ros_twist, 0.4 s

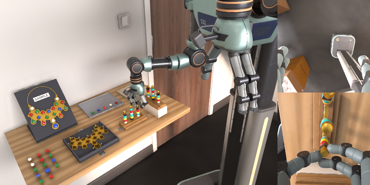R 382 -237 79, 0 0 -100, 46 -89 0, 0, tips 0 -11 130, 12 14 131, -12 -2 127. L 349 385 495, 0 0 -100, 0 -100 0, 126, tips 0 75 145, 12 -74 147, -12 -74 147. Base. Camera 630 745 739, -22 -84 -49, -95 29 -8

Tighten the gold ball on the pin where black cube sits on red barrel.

right_twist: {linear: {x: 0.000, y: 0.002, z: 0.000}, angular: {x: 0.00, y: 0.00, z: -0.20}}
right_gripper: {position: 0.000}
right_thumb: {thumb_x: 0.000, thumb_y: 0.003, thumb_z: 0.000}
right_index: {index_x: 0.000, index_y: -0.002, index_z: 0.000}
right_middle: {middle_x: 0.000, middle_y: 0.000, middle_z: 0.000}
left_twist: {linear: {x: 0.000, y: 0.000, z: 0.000}, angular: {x: 0.00, y: 0.00, z: 0.00}}
left_gripper: {position: 0.126}
left_thumb: {thumb_x: 0.000, thumb_y: 0.000, thumb_z: 0.000}
left_index: {index_x: 0.000, index_y: 0.000, index_z: 0.000}
left_middle: {middle_x: 0.000, middle_y: 0.000, middle_z: 0.000}
cmd_vel: {linear: {x: 0.000, y: 0.000}, angular: {z: 0.000}}
